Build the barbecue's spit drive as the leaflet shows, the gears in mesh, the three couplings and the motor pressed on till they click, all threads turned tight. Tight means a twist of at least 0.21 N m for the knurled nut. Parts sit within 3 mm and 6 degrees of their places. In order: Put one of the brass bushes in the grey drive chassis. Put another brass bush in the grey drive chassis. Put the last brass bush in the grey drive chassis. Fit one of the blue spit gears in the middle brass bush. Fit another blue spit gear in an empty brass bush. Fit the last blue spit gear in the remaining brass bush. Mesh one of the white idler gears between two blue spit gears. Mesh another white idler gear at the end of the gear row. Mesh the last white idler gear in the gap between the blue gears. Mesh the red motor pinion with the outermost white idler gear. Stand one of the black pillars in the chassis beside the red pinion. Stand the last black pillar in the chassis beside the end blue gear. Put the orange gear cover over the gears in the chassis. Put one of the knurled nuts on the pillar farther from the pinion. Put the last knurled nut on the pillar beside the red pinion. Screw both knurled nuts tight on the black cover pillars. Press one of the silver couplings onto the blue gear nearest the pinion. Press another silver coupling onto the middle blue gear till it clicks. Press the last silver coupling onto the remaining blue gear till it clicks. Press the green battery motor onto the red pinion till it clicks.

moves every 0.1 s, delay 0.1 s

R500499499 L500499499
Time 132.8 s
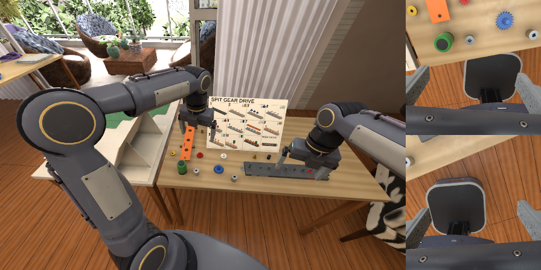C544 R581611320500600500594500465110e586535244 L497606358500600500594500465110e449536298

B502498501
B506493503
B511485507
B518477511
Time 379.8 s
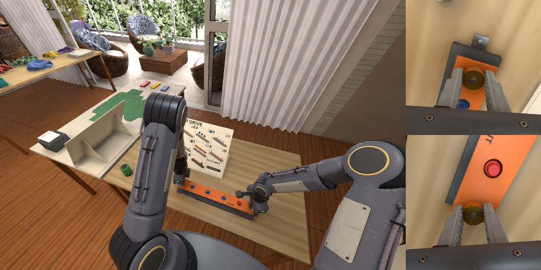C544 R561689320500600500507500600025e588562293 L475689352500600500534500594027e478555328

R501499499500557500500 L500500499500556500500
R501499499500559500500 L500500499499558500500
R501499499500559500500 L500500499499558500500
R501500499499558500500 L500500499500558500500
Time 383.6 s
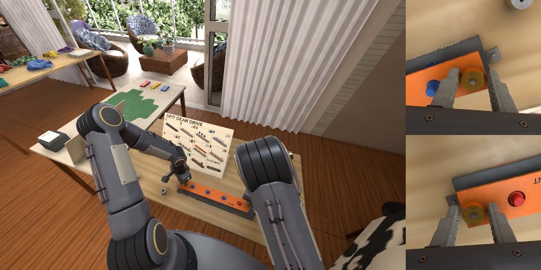C544 R561689320500600500410500543037e534561296 L475689352500600500424500565037e433567333

R501500499500449500500 L501499499501449501500
R500499499500443500500 L500499499500443501500
R500499499500443500500 L501499499500443500500
R500500499500443500500 L500499499500443500500
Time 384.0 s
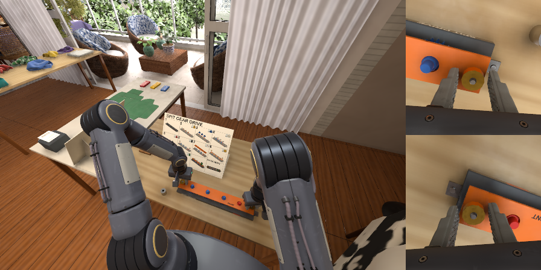C544 R561689320501600500404500471037e543558296 L475689352500600499400500497037e438564333

R501500499500444501500 L501499499500443500500
R501499498500444501500 L501499499500443500500
R501499499500442500500 L501499499500442501500e515494500
R500499499500442500500 L500499498500442501500
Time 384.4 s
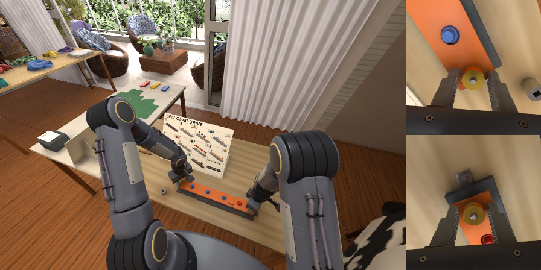C544 R561689320500600500457500410037e552556296 L475689352501600499435500424037e445561332

R500499500500444500500 L500500499501443500500
R501500499500443500500 L500499499500442500500
R501500499500443500500 L501499499500443500500
R500499499500443501500e525501500 L501499499500443501500
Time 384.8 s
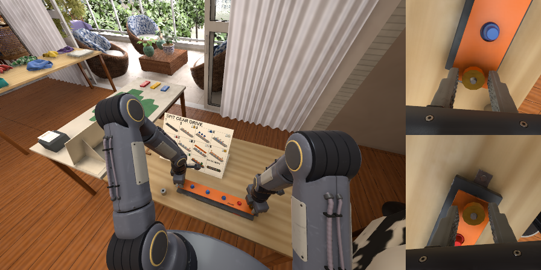C544 R561689320501600500537500407037e560556296 L475689352501600500512500401037e452558332

R500499498500444500500 L500500498500444501500
R500500499500443500500 L500499499500442500500
R500500499500442500500 L500499499500442500500
R500499499500442500500 L500499499500442500500
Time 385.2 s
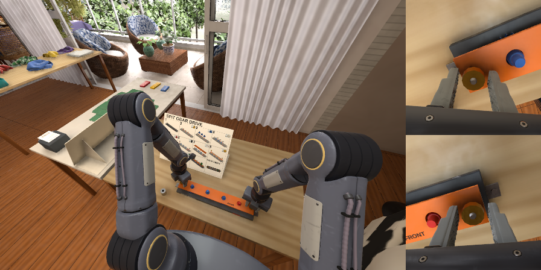C544 R561689320500600500593500464037e569556296 L475689352500600500581500442037e461556331

R500499499500443500500 L500499499500443500500
R500500499500443500500 L500499499500443500500
R500500499500444500500 L500500499500444500500
R500499499500443500500 L500500499500443500500
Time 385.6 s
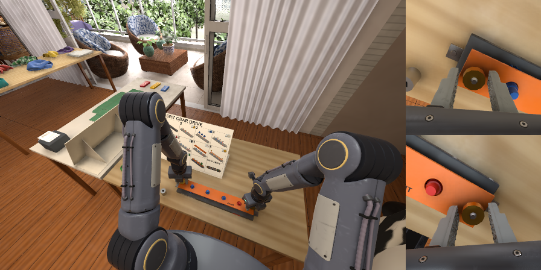C544 R561689320500600500589500545037e577558295 L475689352500600500598500521037e468555330

R500499499500443500500 L500499499500443500500
R501500499500443500500e528510497 L500499499500443501500
R500500499500443500500 L500499499500444501500
R500500499500442500500 L501499499500442500500
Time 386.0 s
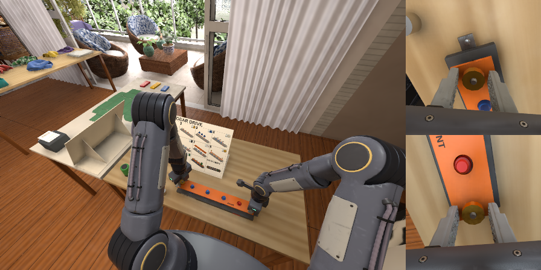C544 R561689320500600500526500596037e588562294 L475689352500600500550501586037e476555329

R500499499500444500500 L500499499501443500500
R500499499500442500500 L500500499501442500500
R500500499500443501500 L500500499500444500500
R500500499500443501500 L500499499500444500500
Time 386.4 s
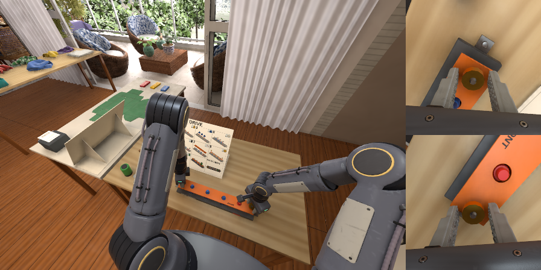C544 R561689320500600500446500584037e596566293 L475689352500600500469500595037e484556328

R500500499500444500500 L500499499500444500500e520505497
R499499499501442500500 L500499499500442500500
R499499499500444500500 L499500499500444500500
R500500499500454500500 L500500500500454500500
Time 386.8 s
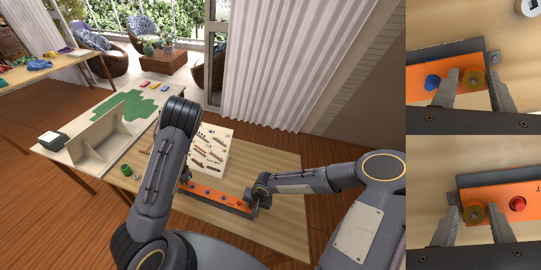C544 R561689320500600500402500518037e602570292 L475689352500600500409500542037e493559326

R500500499500467500500 L500500499500468500500
R500500499500481500500 L500499499500482501500
hold
hold
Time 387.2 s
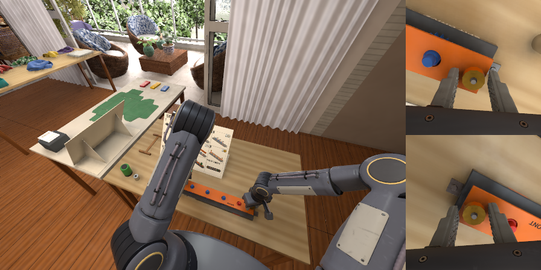C544 R561689320500600499403500476037e603572292 L475689352500600500400500502037e498560325

R499499499500501500463 L499500499500501500463
hold
hold
hold
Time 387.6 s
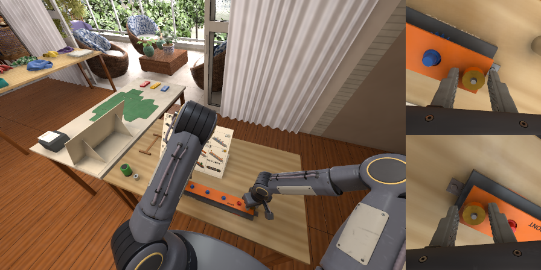C544 R561689320500600499403500477030e603572292 L475689352500600499400500503030e498560325

hold
hold
R501499499501502500500 L500499499501502500500
R501499499501511500500 L500499499500511500500
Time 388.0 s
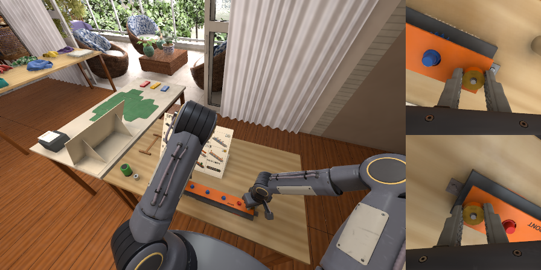C544 R561689320500600499403500477025e603571292 L475689352500600500400500503027e497560325

R501499499500524500500 L500499499500524500500
R500499499500539500500 L500499499500539499500
R500499499500551500500 L500500499500550499500
R500499499500557500500 L500500499500556500500
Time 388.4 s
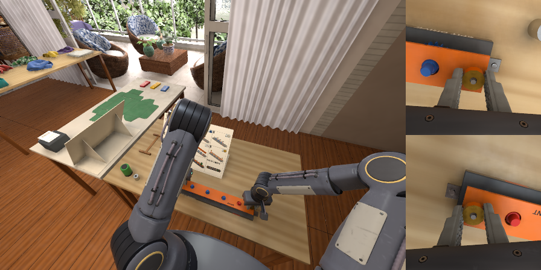C544 R560689320500600500402500518025e600569292 L475689352500600500410500544027e491558326

R501499499500558500500 L500500499500557500500
R501500499500557500500e488492502 L500500499500557499500
R501500499500558500500 L500500499500558499500
R501500499500557500500 L500500499500557500500
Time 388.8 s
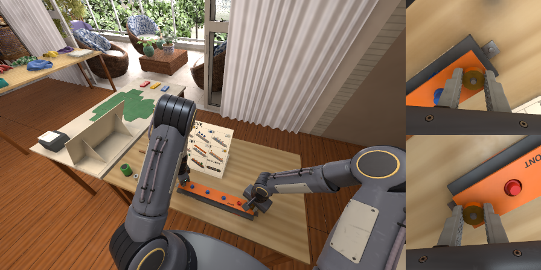C544 R561689320499600500447500585025e594565293 L475689352500600500471500596027e482556328

R501500499500558500500 L500500499499558500500
R501500499500558500500 L500500499499557500500
R501500499500558500500 L500500499500557500500
R501500499499558500500 L500500499500557500500
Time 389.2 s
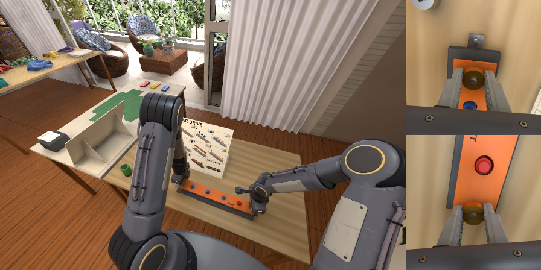C544 R561689320499600500527500596025e586561294 L475689352500600500551500586027e475555329

R501500499499558500500 L500500499500558500500
R501500499499558500500 L500500499500558500500
R501500499499559500500 L500500499499558500500
R501500499499558500500 L500500499499557500500e477503504
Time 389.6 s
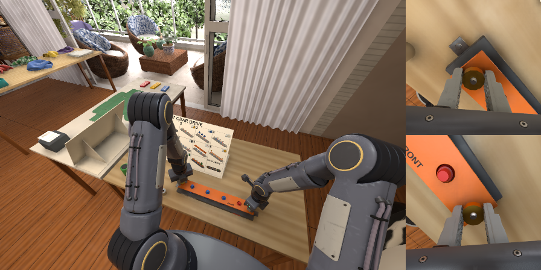C544 R561689320499600500589500545025e577558295 L476689352500600500598500520027e468556331

R501500499500558500500 L500500499500558500500
R501500499500558500500 L500500499500557500500
R501500499500559500500 L500500499500558500500
R501500499500557500500 L500500499500557500500
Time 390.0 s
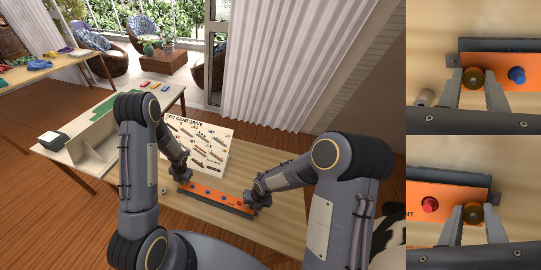C544 R561689320500600501593500464025e567556296 L476689352500600500581500441027e459557332

R501500499499557500500 L500500499500557500500
R501500499499557500500 L500500499500557500500
R501500499500558500500 L500500499500558500500
R501500499500557499500 L500500499500556500500
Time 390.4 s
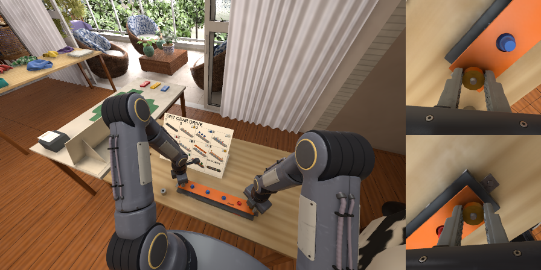C544 R561689320500600500536500407025e560556296 L476689352500600500510500400027e451559332

R501500499500557499500 L500500499499557500500
R501500499500557500500e482502501 L500500499499557500500
R501500499500557500500 L500500499500556500500
R501500499500557500500 L500500499500557500500
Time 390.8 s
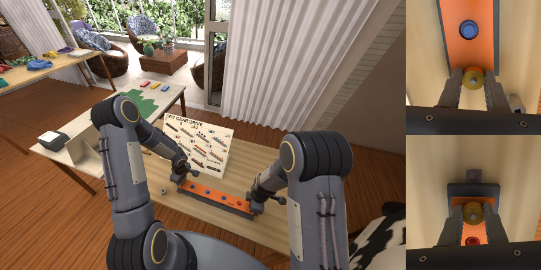C544 R561689320500600500455500411025e552556296 L476689352500600500433500426027e443562333

R501500499499557500500 L500500499500557500500
R501500499499558500500e478505501 L500500499500558500500
R501500499500558500500 L500500499499558500500
R501500499500556500500 L500500499499557500500
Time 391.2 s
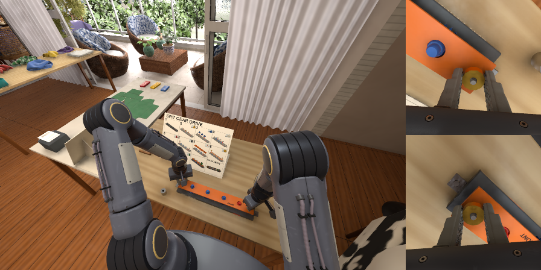C544 R561689320500600500404500474025e543558296 L476689352500600500400500499027e437565333

R501500499500555500500 L500500499500555500500
R501500499500546500500 L500500499500546500500
R501500499500533500500 L500500499500533500500
R501500499500519500500e485507500 L500500499500519500500
